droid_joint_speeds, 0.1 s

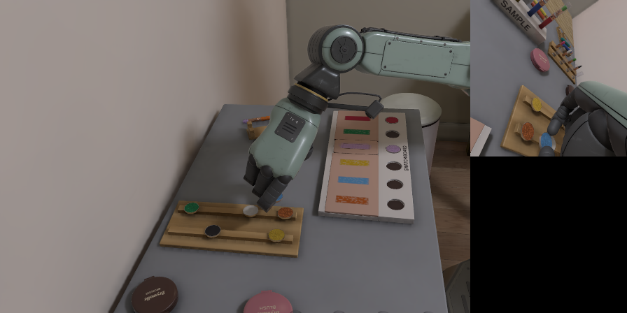R joints -16 16 89 21 -69 -62, 650 232 41, 33 -11 -94, 34 94 1, 9, tips 22 36 129, 24 74 131, 8 53 78, -13 50 69. Torso joints 672. Base. Camera 546 811 548, 21 -79 -58, -98 -19 -11

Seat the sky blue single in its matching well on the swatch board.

[0.14, -0.49, 0.67, 0.26, -0.33, -0.37, 1.00, 0.000, 0.000, 0.000, 0.000, 0.000, 0.000, 0.000, 0.000, 0.000, 0.000, 0.000, 0.000, 0.000, 0.000, 0.000, 0.00]
